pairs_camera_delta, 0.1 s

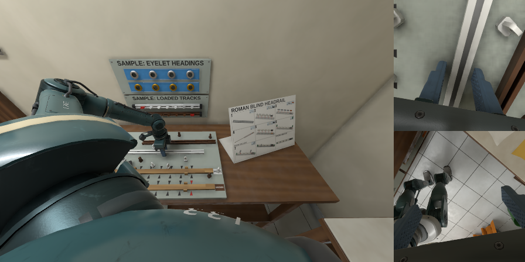R 405 167 3, 0 74 68, 77 43 -47, 110. L -180 113 730, 0 73 68, -2 -68 73, 36. Base. Head 40 43. Camera 616, 0 -73 -68

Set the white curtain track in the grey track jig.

R: position x=+0 y=+0 z=+0 | L: position x=-1 y=+0 z=+0 rotation rx=+0.1 ry=+0.0 rz=+0.2 grip=-19 | base forward=+0 left=+0 turn_left=+0.0 | head pan=-0.1 tilt=+0.0
